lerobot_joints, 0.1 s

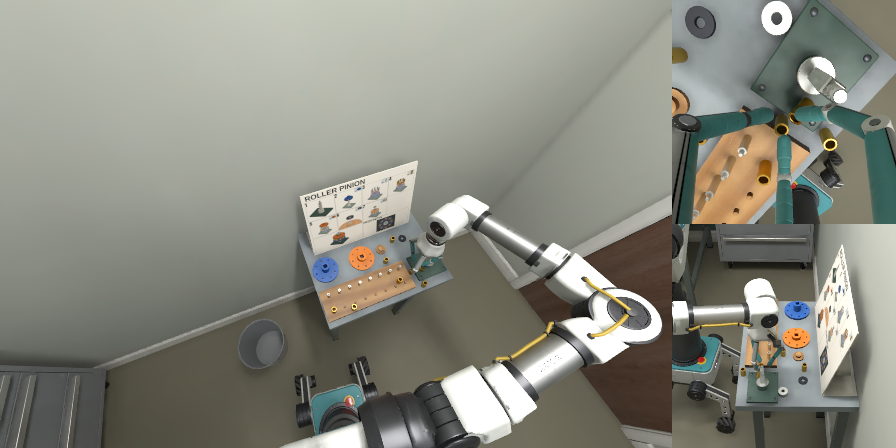R joints -17 108 22 108 -76 80 11, 466 -393 858, 0 0 -100, -97 -23 0, 26, tips 0 -19 200, 17 10 200, -16 10 199. Torso joints 218. Base. Camera 193 -28 1724, 50 -12 -86, -24 -97 -1
{"j1.pos": -17.0, "j2.pos": 108.4, "j3.pos": 22.2, "j4.pos": 107.8, "j5.pos": -76.4, "j6.pos": 79.6, "j7.pos": 10.8, "grip.pos": 15, "thumb_x.pos": 0.0, "thumb_y.pos": -18.9, "thumb_z.pos": 199.6, "index_x.pos": 17.1, "index_y.pos": 9.8, "index_z.pos": 199.7, "middle_x.pos": -16.4, "middle_y.pos": 9.7, "middle_z.pos": 199.3, "t1.pos": 217.9, "forward.pos": 0.0, "left.pos": 0.0, "turn_left.pos": 0.0}

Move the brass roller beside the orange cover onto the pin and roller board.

{"j1.pos": -24.1, "j2.pos": 119.5, "j3.pos": 28.0, "j4.pos": 107.0, "j5.pos": -69.3, "j6.pos": 74.5, "j7.pos": 10.6, "grip.pos": 15, "thumb_x.pos": 0.0, "thumb_y.pos": -18.5, "thumb_z.pos": 199.7, "index_x.pos": 16.6, "index_y.pos": 9.0, "index_z.pos": 199.6, "middle_x.pos": -16.1, "middle_y.pos": 9.4, "middle_z.pos": 199.3, "t1.pos": 217.8, "forward.pos": 0.0, "left.pos": 0.0, "turn_left.pos": 0.0}
